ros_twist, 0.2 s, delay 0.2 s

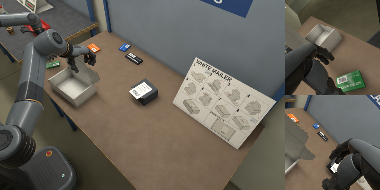R 527 -211 1211, 0 0 -100, 97 25 0, 52, tips 17 13 123, 27 81 125, 6 81 124, -16 81 121. L 520 311 961, 1 0 -100, 13 99 1, 84, tips 17 4 124, 28 -96 125, 6 -96 125, -17 -97 121. Base. Camera 285 -877 1811, 42 46 -78, 74 -68 0

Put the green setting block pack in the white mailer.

right_twist: {linear: {x: 0.000, y: 0.000, z: 0.000}, angular: {x: 0.00, y: 0.00, z: 0.00}}
right_gripper: {position: 0.052}
right_thumb: {thumb_x: 0.000, thumb_y: 0.000, thumb_z: 0.000}
right_index: {index_x: 0.000, index_y: 0.000, index_z: 0.000}
right_middle: {middle_x: 0.000, middle_y: 0.000, middle_z: 0.000}
right_ring: {ring_x: 0.000, ring_y: 0.000, ring_z: 0.000}
left_twist: {linear: {x: -0.002, y: 0.003, z: -0.076}, angular: {x: 0.00, y: 0.00, z: 0.00}}
left_gripper: {position: 0.084}
left_thumb: {thumb_x: 0.000, thumb_y: 0.000, thumb_z: 0.000}
left_index: {index_x: 0.000, index_y: 0.000, index_z: 0.000}
left_middle: {middle_x: 0.000, middle_y: 0.000, middle_z: 0.000}
left_ring: {ring_x: 0.000, ring_y: 0.000, ring_z: 0.000}
cmd_vel: {linear: {x: 0.000, y: 0.000}, angular: {z: 0.00}}
